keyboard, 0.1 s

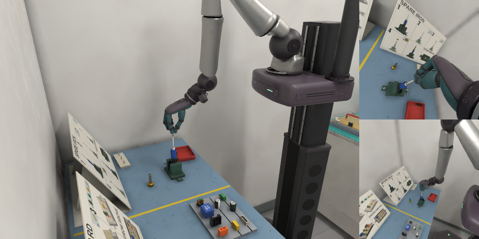R -38 450 977, -13 99 0, -99 -13 -9, 0, tips 15 40 125, 22 52 126, 4 53 126, -13 47 122, -28 49 109. Base. Camera 660, -1 38 92, 100 3 0

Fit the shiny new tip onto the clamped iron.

> f2
